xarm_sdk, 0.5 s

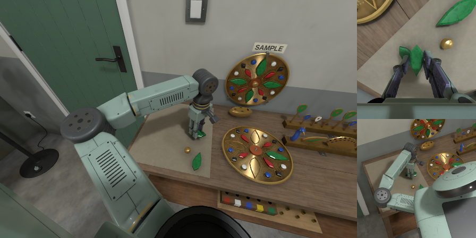R 636 122 837, 0 1 -100, -89 45 0, 34. Base. Camera 231 33 1307, 65 29 -70, 41 -91 0
arm.set_servo_cartesian([635.9, 121.8, 837.3, 180.0, 0.4, -116.8])
arm.set_gripper_position(242)
base.move(0.0, 0.0, 0.0)

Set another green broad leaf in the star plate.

arm.set_servo_cartesian([655.7, 6.8, 836.9, 180.0, 0.1, -99.4])
arm.set_gripper_position(190)
base.move(-0.2, -0.3, 0.0)
